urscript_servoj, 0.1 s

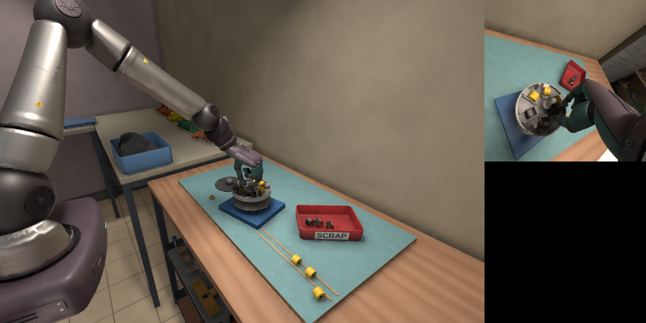R joints -58 39 -41 104 -16 25 73, 550 153 135, 0 0 -100, 86 -51 0, 11, tips 15 28 124, 16 66 126, 6 43 74, -10 40 66, -21 39 60. Torso joints 645. Base. Camera 273 -457 502, 35 84 -41, 92 -40 -3
servoj([-1.0165, 0.6883, -0.7148, 1.8111, -0.2768, 0.4317, 1.2755])
rq_move(225)
set_thumb([0.015, 0.028, 0.124])
set_index([0.016, 0.066, 0.126])
set_middle([0.006, 0.043, 0.074])
set_ring([-0.010, 0.040, 0.066])
set_little([-0.021, 0.039, 0.060])
set_torso([0.645])
set_base([0.000, 0.000, 0.0000])

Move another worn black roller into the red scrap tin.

servoj([-1.0403, 0.7135, -0.7364, 1.7915, -0.2525, 0.4838, 1.3323])
set_index([0.015, 0.065, 0.125])
set_base([0.000, 0.000, 0.0001])
